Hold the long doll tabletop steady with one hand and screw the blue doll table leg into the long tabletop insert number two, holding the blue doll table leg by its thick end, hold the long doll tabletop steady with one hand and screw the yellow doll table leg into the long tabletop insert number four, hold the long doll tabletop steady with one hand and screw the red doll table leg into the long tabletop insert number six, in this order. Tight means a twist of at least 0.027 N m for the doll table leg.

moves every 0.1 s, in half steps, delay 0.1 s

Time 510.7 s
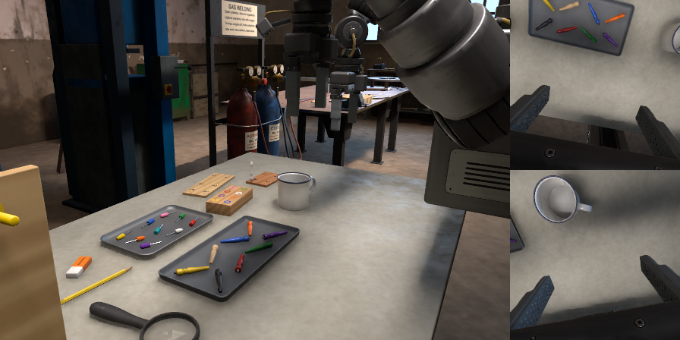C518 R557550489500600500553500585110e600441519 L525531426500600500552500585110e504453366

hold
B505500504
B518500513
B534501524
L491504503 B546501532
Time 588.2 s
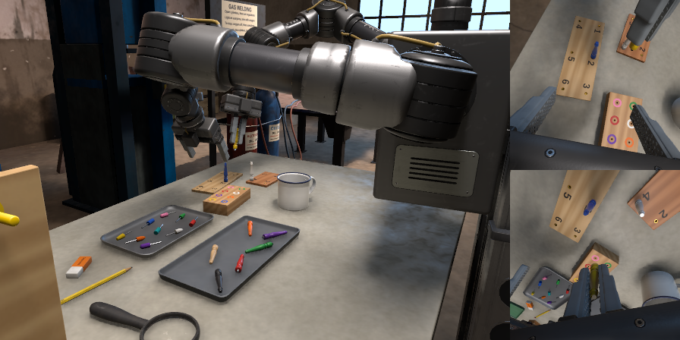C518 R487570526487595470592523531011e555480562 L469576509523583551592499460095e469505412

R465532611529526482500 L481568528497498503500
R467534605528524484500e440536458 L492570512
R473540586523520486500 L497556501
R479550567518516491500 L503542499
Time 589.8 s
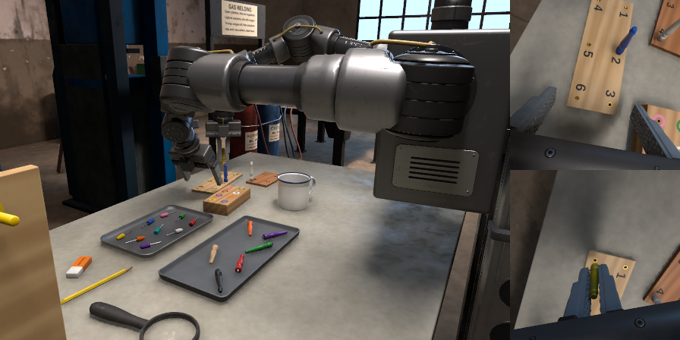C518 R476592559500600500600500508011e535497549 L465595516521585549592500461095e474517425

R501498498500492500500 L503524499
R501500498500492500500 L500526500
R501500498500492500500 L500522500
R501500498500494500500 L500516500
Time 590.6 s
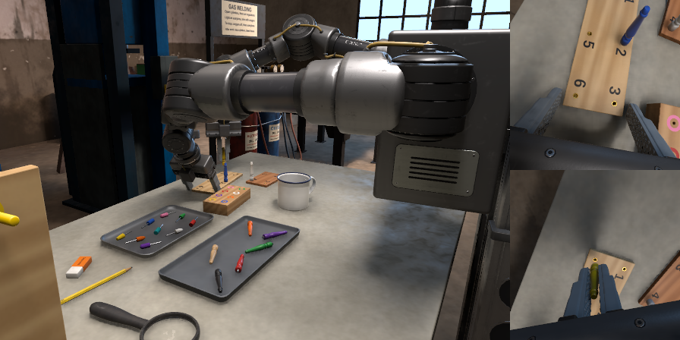C518 R476591559500600500599500517011e535496548 L465602516521585549592500461075e474522426

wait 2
R503506499 L500500500500500500495
R503510499
R500516500
R500518500
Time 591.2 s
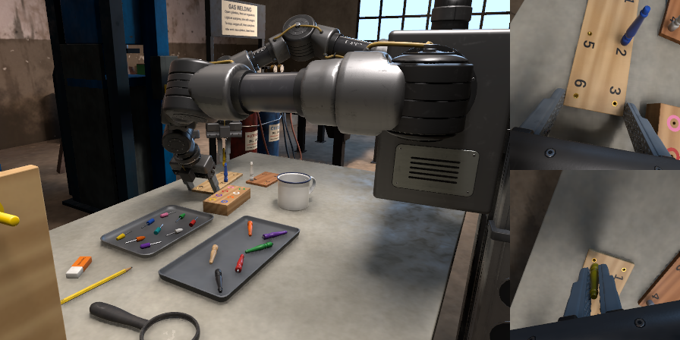C518 R477593559500600500599500517011e535496549 L465602516521585549592500461074e474522426

R500518500
R500516500
R500512500
R500508500
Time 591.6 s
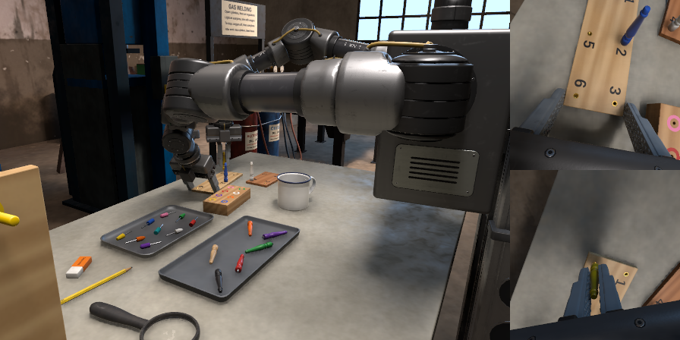C518 R477596559500600500599500517011e534499549 L465602516521585549592500461074e474522426

R500504500
hold
hold
R500504500500546500500e503524511
R500504500500590500500
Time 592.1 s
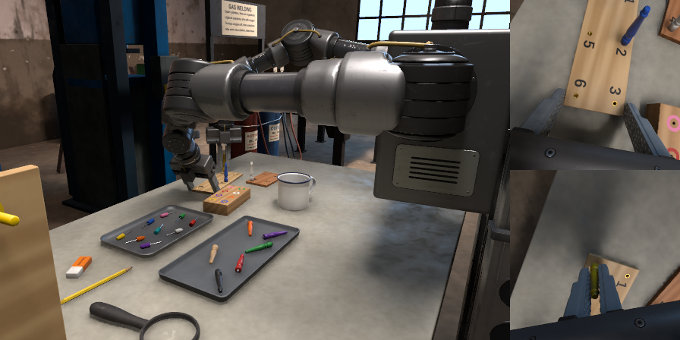C518 R477597559500600500599500517011e534499549 L465602516521585549592499461074e474522426

R500504500500614500500e505544518
R500504500500616500500
R502504501498616499500
R502504501500616500500
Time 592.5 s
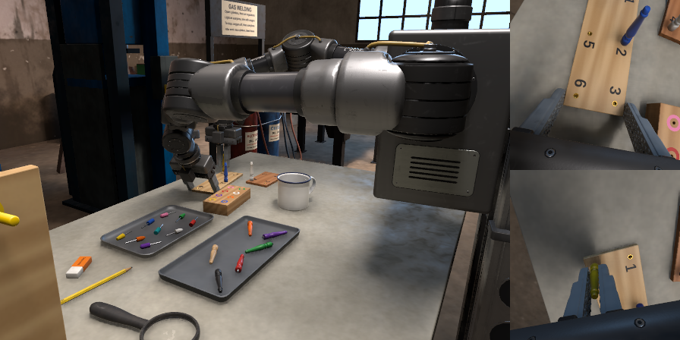C518 R476597559500600500580500440011e535508552 L465602516521585549592499461074e474522426

R502504501500616500500
R502504501500616500500e500510500
R502504501498614499500
R502504501500614500500e500504500
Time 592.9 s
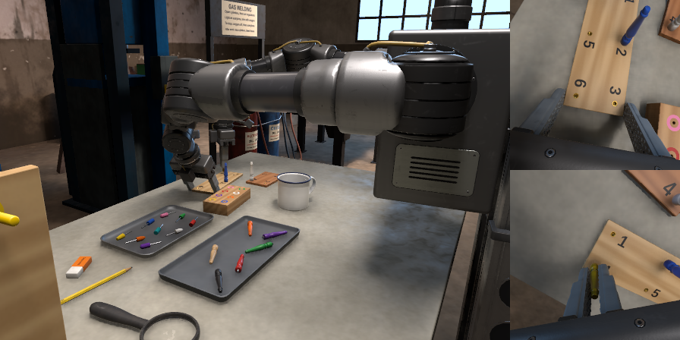C518 R476597559500600500512500401011e535511553 L465602516521585549592499461074e474522426

R502504501500616500500e500500500
R502504501500616500500
R502504501500618500500e501500498 L500502500500498500500
R500504500498616499500
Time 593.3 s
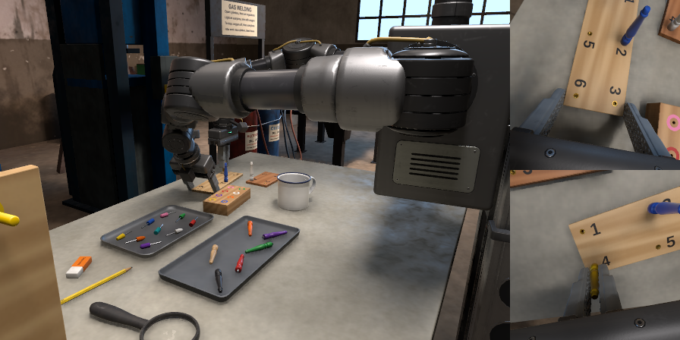C518 R477597559500600500444500417011e535511553 L465601516521585549592500461074e474522426

R501502498499614497500e498502499
R500502500499616497500e498496499
R500502500500614500500e500496500
R501502498500616500500e501500503
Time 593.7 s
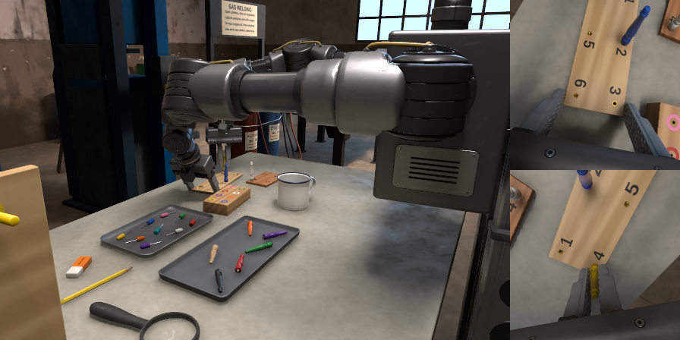C518 R477597559500600500400500494011e535511553 L465602516521585549592499461074e474522426

R501502498500616500500e501502503
R500502500501616498500e498504499
R500502500501614498500e497504497
R500502500498614499500e501502503
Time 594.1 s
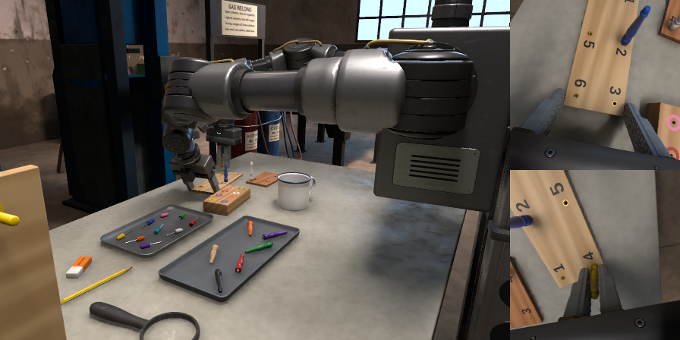C518 R477597559500600500421500562011e535511553 L465602516521585549592499461074e474522426

R500502500500616500500e500500500
R500502500500616500500e500498500
R500502500500612500500e500500500
R500502500500614500500e500500500
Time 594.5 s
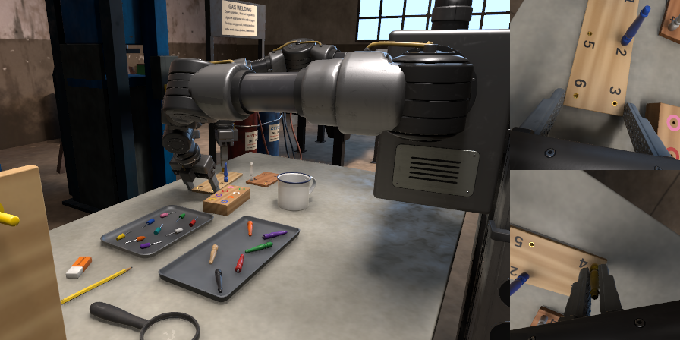C518 R477597559500600500501500600011e535511553 L465602516521585549592499461074e474522426

R500502500500616500500e500502500
R500502500500610500500
R500502500500568500500
R500502500500528500500
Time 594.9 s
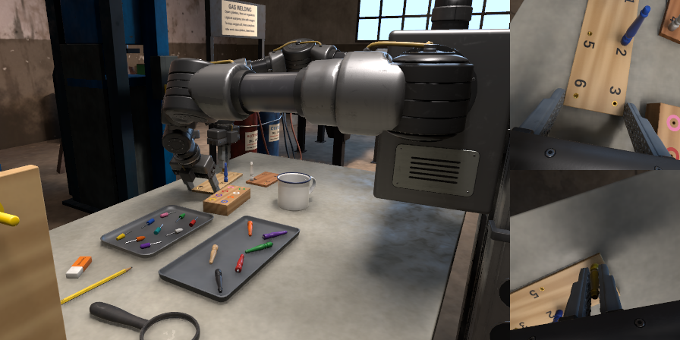C518 R477597559500600500565500576011e535512553 L465602516521585549592499461074e474522426

hold
hold
R500502500498498499507
hold
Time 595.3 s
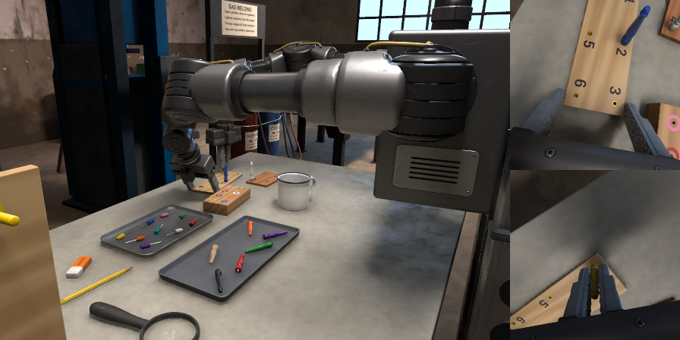C518 R477597559500600500574500568011e535512553 L465602516521585549592499461074e474522426

R500502500500500500500
hold
R500500500500492500500
R500500500500454500500
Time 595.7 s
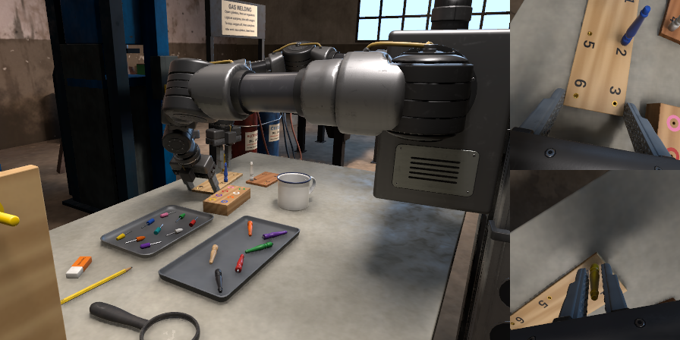C518 R477597559500600500573500568018e535512553 L465602516521585549592499461074e474522425

R500500500500412500500e501478498
R500502500500390500500
R500502500500386500500
R500502500500384500500
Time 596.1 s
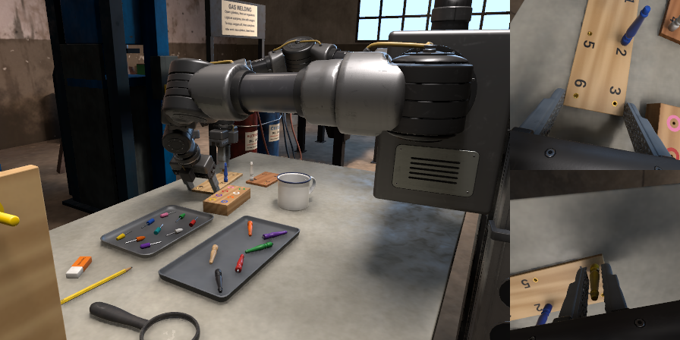C518 R477598559500600500531500595018e535509552 L465602516521585549592500461074e474522425

R499500502500384500500
R500502500500384500500e500498500
R500502500500386500500
R500504500500384500500e501504503
